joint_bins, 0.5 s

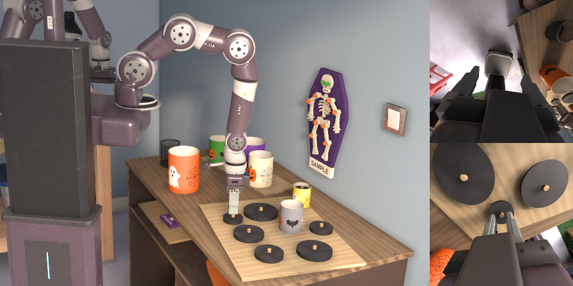R joints 84 50 40 96 -1 -6 1, 90 -477 52, 0 0 -100, -100 -9 0, 24. L joints -25 28 18 101 0 33 25, 413 22 274, 0 0 -100, 0 -100 0, 94. Torso joints 840. Base. Camera -1471 -548 807, 94 8 -33, 10 -99 3

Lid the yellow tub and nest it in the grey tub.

128 138 129 120 128 126 127 66 128 128 128 128 128 128 128 255 128 128 128 128
